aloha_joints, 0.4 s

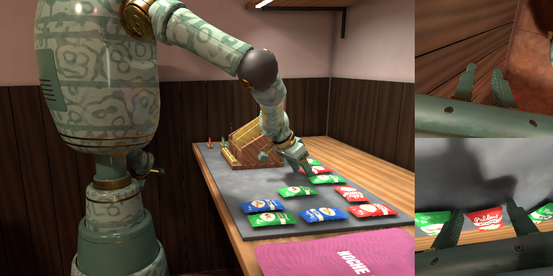R joints 40 60 -75 91 33 -50 -87, 478 -412 828, 55 -15 -82, 29 96 2, 65. L joints 5 16 -67 70 17 -103 65, 205 230 646, 16 58 -80, -57 -61 -56, 26. Torso joints 424. Base. Camera -414 -1008 1179, 62 75 -22, 77 -64 -2
[0.094, 0.282, -1.168, 1.215, 0.299, -1.793, 1.130, 0.24, 0.691, 1.044, -1.316, 1.581, 0.581, -0.868, -1.525, 0.59, 0.424, 0.000, 0.000, 0.000]

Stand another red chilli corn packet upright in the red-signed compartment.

[0.094, 0.282, -1.168, 1.214, 0.299, -1.793, 1.130, 0.24, 0.690, 1.043, -1.315, 1.579, 0.581, -0.872, -1.521, 0.47, 0.424, 0.000, 0.000, 0.000]
